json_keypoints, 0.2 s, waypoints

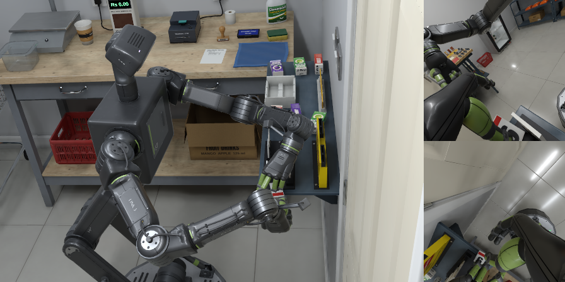R 533 -208 74, 0 96 -28, 16 -27 -95, 22, tips 15 28 124, 24 65 125, 6 65 125, -10 41 66, -21 40 60. L 467 -95 31, -19 -14 -97, 37 91 -20, 96, tips 16 9 123, 23 -104 125, 6 -106 125, -10 -40 66, -22 -39 59. Base. Camera 707 -1403 1188, -24 78 -58, 97 22 -10
{"right": {"points": [532.4, -323.4, 106.8, 529.4, -202.4, 93.6, 536.2, -213.9, 53.7], "thumb": [15.1, 28.0, 124.5], "index": [23.7, 65.2, 125.4], "middle": [6.0, 64.9, 125.5], "ring": [-9.7, 40.6, 65.8], "little": [-21.4, 39.6, 59.7]}, "left": {"points": [489.5, -78.0, 148.0, 488.5, -42.0, 19.7, 445.5, -147.2, 42.9], "thumb": [15.7, 9.5, 122.9], "index": [23.3, -104.0, 124.9], "middle": [6.2, -106.0, 125.4], "ring": [-10.0, -40.5, 65.9], "little": [-21.6, -39.2, 59.4]}, "base": [0.0, 0.0, 0.000]}

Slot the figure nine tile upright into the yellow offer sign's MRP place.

{"right": {"points": [532.3, -297.9, 63.5, 524.4, -176.4, 64.0, 527.4, -183.2, 22.8], "index": [23.8, 65.6, 125.5], "middle": [6.0, 64.2, 125.0], "ring": [-9.8, 40.7, 65.7], "little": [-21.3, 39.7, 59.8]}, "left": {"points": [489.7, -78.1, 145.2, 487.1, -42.0, 16.9, 445.4, -147.6, 40.5], "thumb": [15.9, 7.9, 122.7], "index": [23.3, -106.0, 124.9], "middle": [6.1, -106.7, 125.8], "ring": [-10.1, -40.6, 65.8], "little": [-21.4, -39.1, 59.5]}, "base": [0.4, -0.4, 0.000]}
